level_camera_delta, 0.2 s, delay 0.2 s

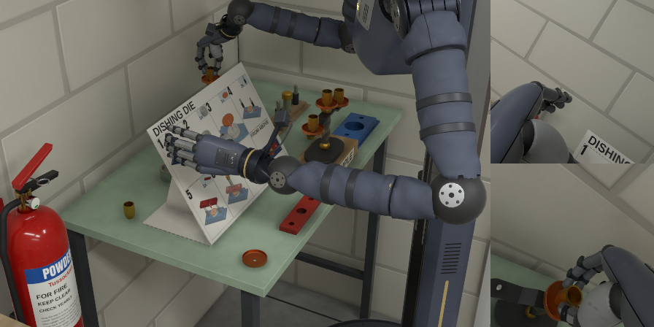R -113 815 1883, -1 100 1, -77 -1 64, 18, tips 16 31 123, 23 63 124, 6 65 123, -10 40 60, -21 40 54. L -107 685 1260, -42 18 89, 88 32 35, 96, tips 15 12 123, 21 -106 124, 4 -106 125, -13 -107 122, -28 -104 102. Base. Camera 989, -1 51 86, 100 2 0

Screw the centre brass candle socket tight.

R499507502499585499485t503528488i498488496m500487495r500501497l500501498 L499501501500500500500 B500500500
